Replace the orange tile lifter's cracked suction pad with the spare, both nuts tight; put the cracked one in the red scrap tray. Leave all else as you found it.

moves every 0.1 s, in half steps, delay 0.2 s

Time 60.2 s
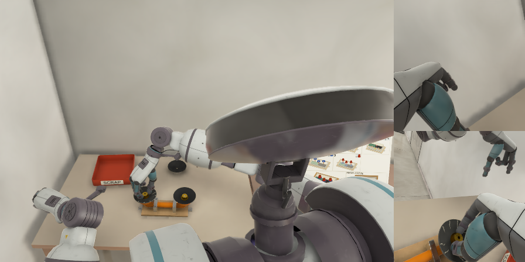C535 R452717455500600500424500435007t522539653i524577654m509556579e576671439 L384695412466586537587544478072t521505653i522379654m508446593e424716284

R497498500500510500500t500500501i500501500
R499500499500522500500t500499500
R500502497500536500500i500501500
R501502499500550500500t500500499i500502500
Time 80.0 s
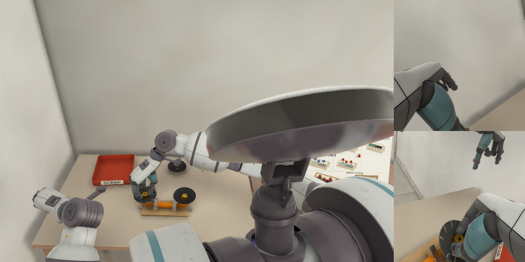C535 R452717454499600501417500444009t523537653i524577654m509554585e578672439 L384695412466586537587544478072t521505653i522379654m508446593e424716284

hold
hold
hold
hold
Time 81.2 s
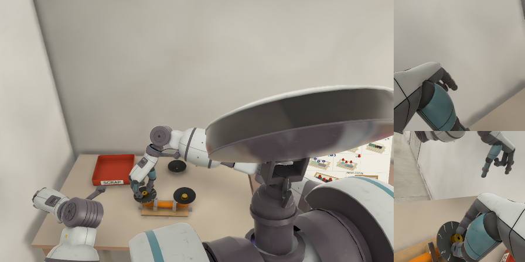C535 R452715454500600500424500435008t520538653i524577654m509555582e575670439 L384695412466586537587544478072t521505653i522379654m508446593e424716284

Rt501506499i501495499
Rt501503500i500498500m500500499
Rm500500501
Ri500497499m500500502
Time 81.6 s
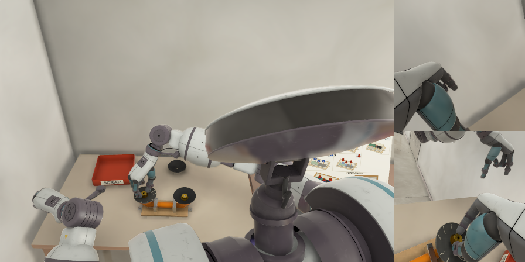C535 R452714454500600500424500435006t520540652i524578655m509555580e575670439 L384695412466586537587544478072t521505653i522379654m508446593e424716284

Rt501503499i501495498
R501502501497500503500t501505499i501494498m499500500
R504500504493500510500i501493498m500500499
R507498507489500515500t501503499i500496499
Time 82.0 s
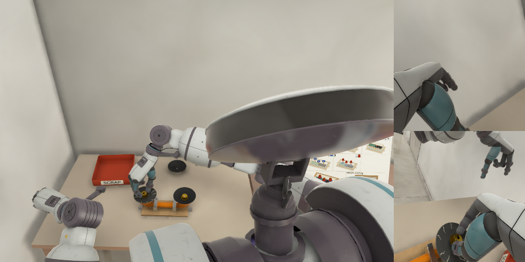C535 R452714454499600499424499435006t521540652i524577654m509555581e576670439 L384695412466586537587544478072t521505653i522379654m508446593e424716284

R509502508485500516500t501502499i500499500m500500501
R506502505486500515500t501502499i500499500
R503502503t501503500i501497500m500500501
Rt500503499i500497499m500500499
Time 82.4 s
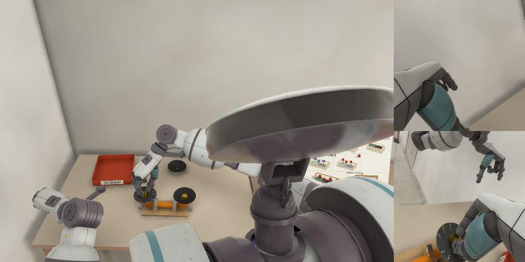C535 R453714455489599491424485436000t522544651i524574653m509555581e579675437 L384695412466586537587544477072t521505653i522379654m508446593e424716284

Rt500500501i499500500m501500500
Rt500501500i500501500m500500502
Ri500501501
Rt500501500m499500502
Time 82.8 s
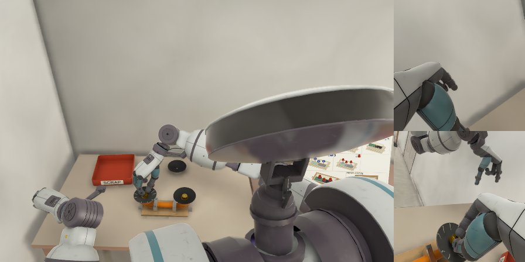C535 R453713455488599490425484436000t522545652i524572653m509555581e579675437 L384695412466586537587544478072t521505653i522379654m508446593e424716284

R500500500i500499500m500500502
Rt500501500i500498500
R499504499t500502500
R499508499
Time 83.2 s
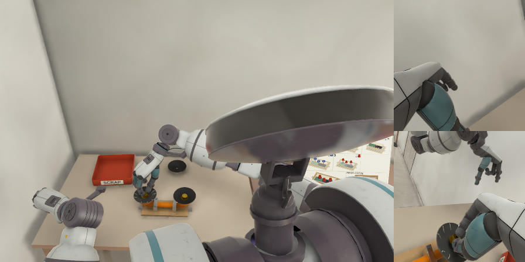C535 R453713455488599490425484436000t522545652i524572654m509555584e579675437 L384695412466586537587544478072t521505653i522379654m508446593e424716284

R499512499i500499500
R499498499t500503500i500499500
hold
Ri500498499
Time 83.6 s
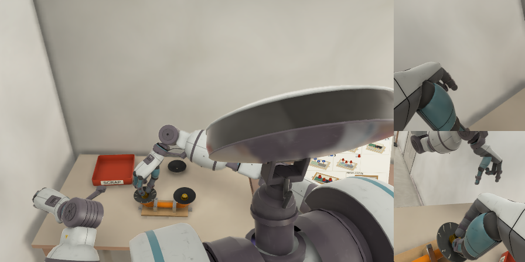C535 R453714455488599490425484436000t521545652i524571654m509555584e579675437 L385695412466586537587544477072t521505653i522379654m508446593e424716284

Rt500504499
Rt501505499i500498500
hold
hold
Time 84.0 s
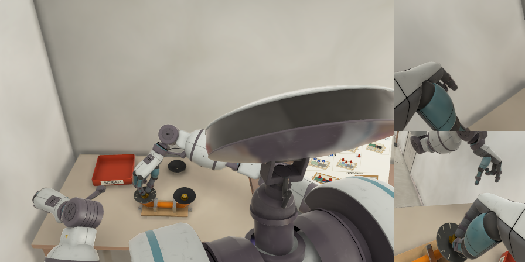C535 R453713455488599490425484436000t521545653i525569653m509555584e579675437 L384695412466586537587544477072t521505653i522379654m508446593e424716284

hold
hold
hold
R500500500
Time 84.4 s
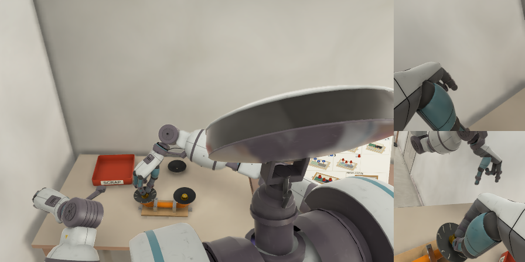C535 R453713455488599490425484436000t521546653i525568654m509555584e579675437 L384695412466586537587544477072t521505653i522379654m508446593e424716284

hold
Rt500504499i500499500
Rt500504499
R500500500
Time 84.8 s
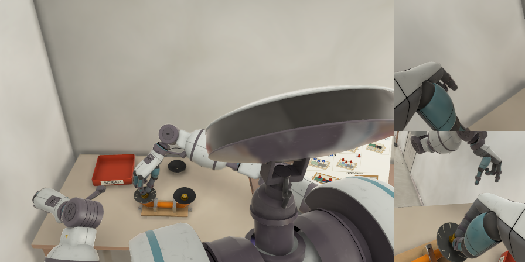C535 R453713456488599490425484436000t522547653i525568654m509555584e579675437 L384695412466586537587544478072t521505653i522379654m508446593e424716284

hold
Ri500498499
hold
hold
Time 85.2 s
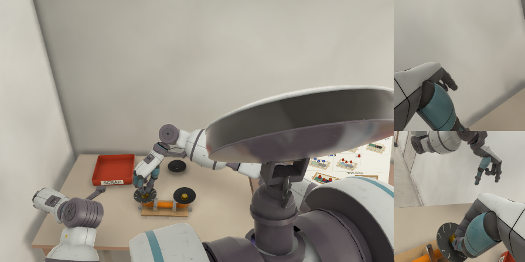C535 R453713456488599490425484436000t521548652i525568654m509555584e579675437 L384695412466586537587544478072t521505653i522379654m508446593e424716284

Rt500501500i500500501
Rt500499500i500501501
Ri500502500
Rt500499500
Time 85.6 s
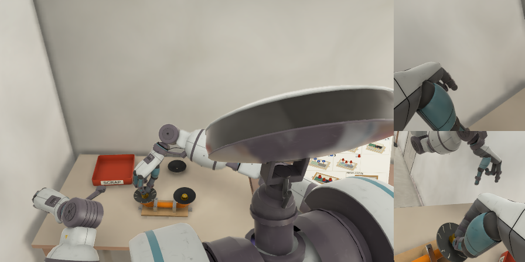C535 R453713456488599490425484436000t521547653i525567654m509555584e579675437 L384695412466586537587544478072t521505653i522379654m508446593e424716284

Rt500499500i499503500
Rt500497500i499504500
Rt500491500i499508501m500500502
Rt500485500i498511501m500500503
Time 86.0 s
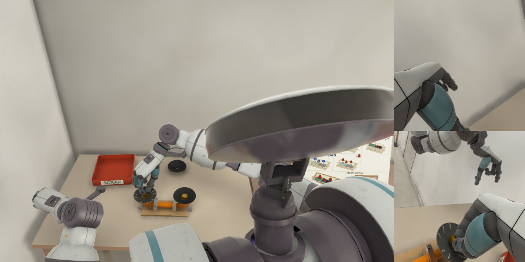C535 R453713456488599490425484436000t521545653i524570654m509555584e579675437 L384695412466586537587544478072t521505653i522379654m508446593e424716284

Rt500488501i498511501
Rt500494500i499507500m500500503
Rt500499500
Rm499500503
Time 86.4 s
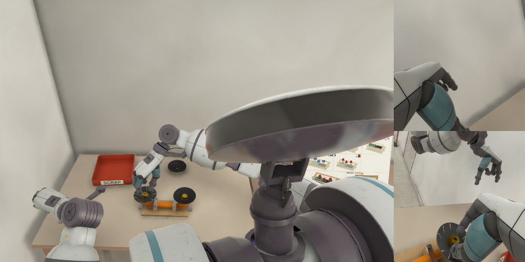C535 R453713456488599490425484436016t521532653i523582655m509555588e579675437 L384695412466586537587544478072t521505653i522379654m508446593e424716284

Ri500501500m499500503
hold
Rm500500502
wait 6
R496504496503506497500
R493506493504512493500t500504500i500497500m500499499
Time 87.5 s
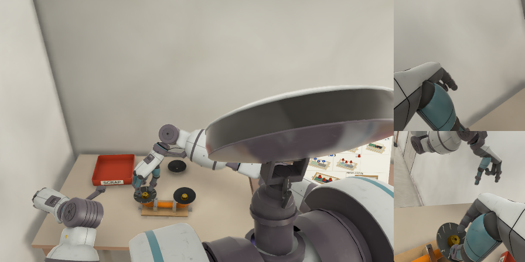C535 R453713456488599490425484436017t521532653i523584655m508555592e579675437 L384695412466586537587544478072t521505653i522379654m508446593e424716284

R491508492507520490500t500501500i500499500m500500501
R494506495508524488500t500501500i500499500m500500501
R497506497508524488500
R499506499507520490500
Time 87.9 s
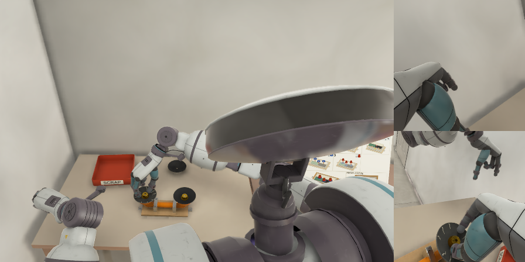C535 R452715455494600495416492446015t521534653i523583655m508554593e581674437 L384695412466586537587544478072t521505653i522379654m508446593e424716284

R499510499505516491500
R499510499504510496500
R499506499503506497500
hold
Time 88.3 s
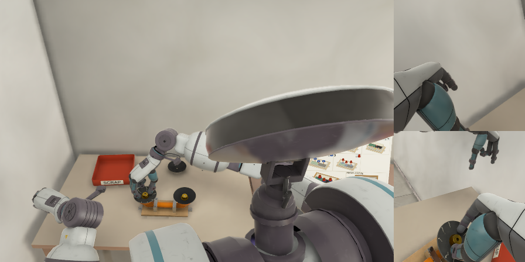C535 R452716455500600500410499456014t521534653i523582655m508555593e582674438 L384695412466586537587544478072t521505653i522379654m508446593e424716284

hold
R499506501500496500500t500499500
R500508503500492500500i500497500
R500508503500482500500
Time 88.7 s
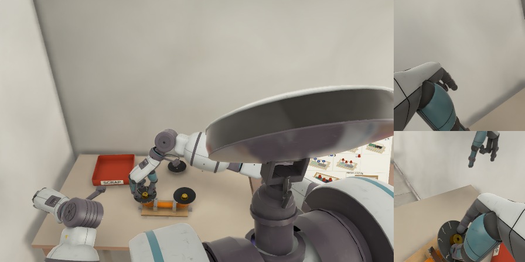C535 R452717455500600500410500456014t521533653i523582654m508555593e581674438 L384695412466586537587544478072t521505653i522379654m508446593e424716284

R501504501500472500500i500497500
R501504501500468500500i500497500
R500504500500470500500i500497500
R500502500499480499500i501496500
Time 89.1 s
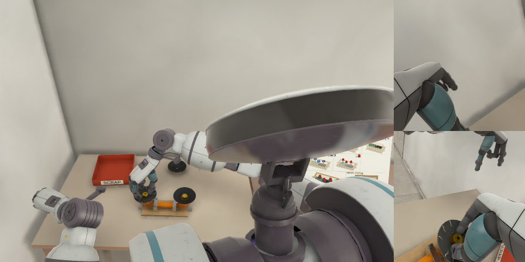C535 R452717455500600500419500442013t522534653i523579655m508555593e577673438 L384695412466586537587544478072t521505653i522379654m508446593e424716284

Rt500501500i500499500
Rt500506499i500497499m500500498
Ri500496499m500499496
Rt501506499i501495499
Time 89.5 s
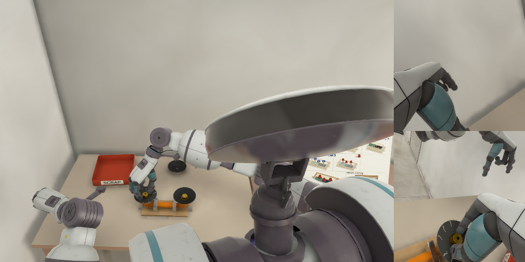C535 R452717455500600499424500435012t521534653i523577655m508555593e575672438 L384695412466586537587544478072t521505653i522379654m508446593e424716284

Rm500500496
Ri501495499m500500496
hold
R501502501m500500498
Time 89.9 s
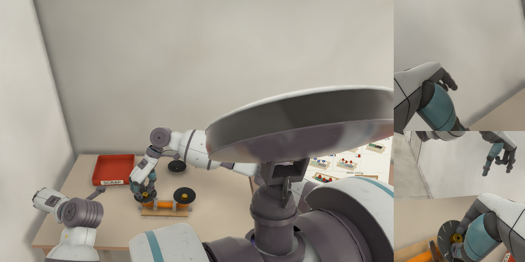C535 R452717455500600500424500435009t522536653i524577655m509554587e575672438 L384695412466586537587544478072t521505653i522379654m508446593e424716284

Rt500505499
hold
R501502501
hold
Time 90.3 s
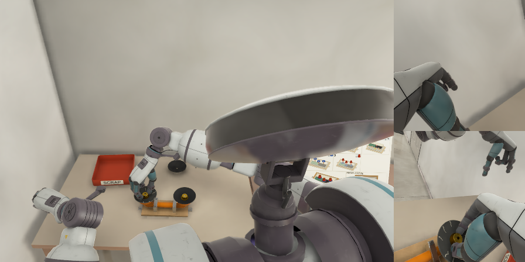C535 R452717455500600500424500435009t521536653i524577655m509554586e575672438 L384695412466586537587544478072t521505653i522379654m508446593e424716284

hold
R501500501
R500496500
R500492500
R500488500e503488506
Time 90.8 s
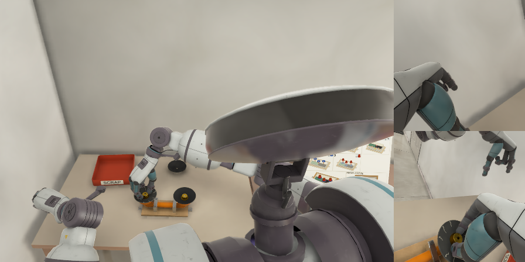C535 R452717455500600499424500435009t521536653i524577655m509554586e575672438 L384695412466586537587544478072t521505653i522379654m508446593e424716284

R500486500t501505499i501494498m500500499
R500484500t501506499i501493498m500500498
R500488500t501506499i501492498m500501497
R500490500t500502500i500498500
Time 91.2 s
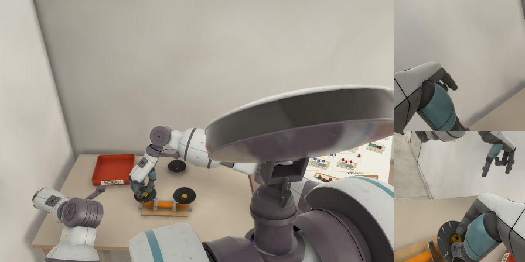C535 R452715455500600500424500435006t522538652i524575654m509554585e575670439 L384695412466586537587544478072t521505653i522379654m508446593e424716284

R500492500t500501500i500499500m500500499
Rt500502500i500499500
Rt499498501i499503501m500499511
R500500500t499501501i499501502
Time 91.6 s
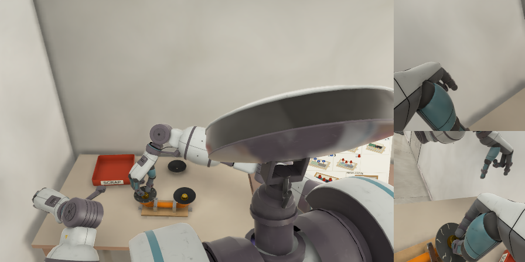C535 R452713455500600500424500435000t522542652i525570653m509555582e575669440 L384695412466586537587544477072t521505653i522379654m508446593e424716284

Rt499502501m500500508
Ri501497501
Rt500504500i501494500
Rt500504500i501494500
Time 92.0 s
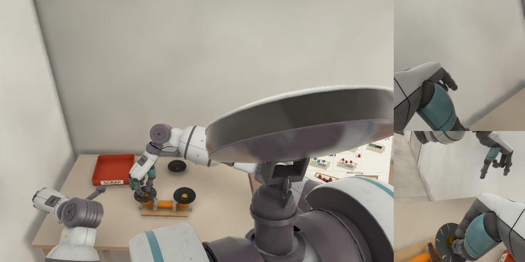C535 R452713455500600500424500435000t521543653i524571655m509554593e575669440 L384695412466586537587544478072t521505653i522379654m508446593e424716284

Rt500499500i499503499
R500500500500506500500t500494500i499508499
R500500500500514500500t500491500i498513500
R501500499500524500500t500489500i498513500
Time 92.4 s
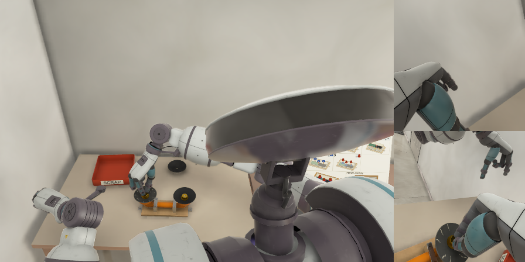C535 R452713455500600500424500435000t521546653i525568655m509554593e575669440 L384695412466586537587544478072t521505653i522379654m508446593e424716284

R503500500500532500500
R501500499499536501500
R503502500499538501500
R501504499500540503500
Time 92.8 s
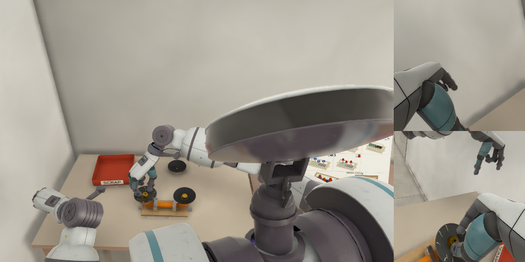C535 R452713455500600499413500451013t521534653i523582655m509554593e581671439 L384695412466586537587544477072t521505653i522379654m508446593e424716284

R500504500501540501500
R500508500500538500500
R501510499499536501500e527510495
R503512500500530503500
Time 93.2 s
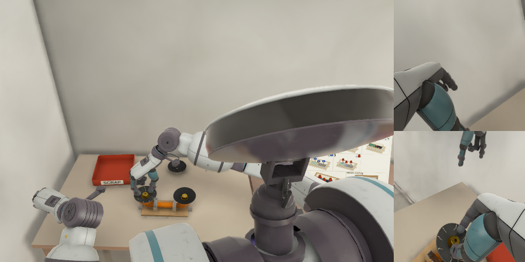C535 R452713455499600499403499477014t521534653i523582655m509554593e587674438 L384695412466586537587544477072t521505653i522379654m508446593e424716284

R501510501501522501500
R500508500
R499506499500504500500
R500504500
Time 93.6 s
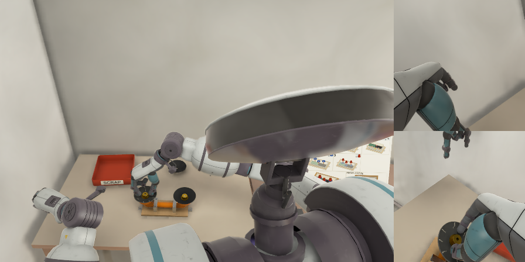C535 R453715455498600499400498496014t521533653i523582655m509554593e590676437 L384695412466586537587544477072t521505653i522379654m508446593e424716284

R500502500
hold
hold
R499502501500496500500t500503500i500497500
R499506501500490500500t500505500i501495500
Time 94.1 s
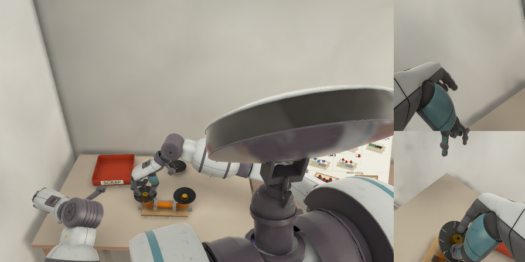C535 R453716455498600499400498497014t521533653i523582655m509554593e590676436 L384695412466586537587544478072t521505653i522379654m508446593e424716284

R499504501500482500500
R500502500500472500500t500499500i501495500
R500500500500456500500t500501500i500498500
R500502500500442500500t500505499i500496499m500500498
